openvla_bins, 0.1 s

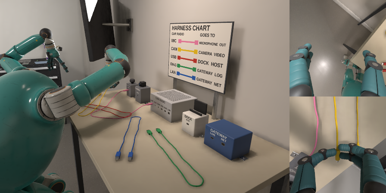R -226 -54 1331, -10 94 32, -97 -17 19, 4, tips 0 -11 129, 12 9 130, -12 10 131. L -578 -183 1402, 12 85 52, 89 15 -44, 126, tips 0 75 145, 12 -74 147, -12 -74 147. Base. Camera 432, 0 -95 -31

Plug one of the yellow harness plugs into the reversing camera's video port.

141 132 114 126 149 132 0 128 128 128 128 128 128 128 128 128 128 128 128 128 128 128 255 128 128 128 128 128 128 128 128 128 128 128 128
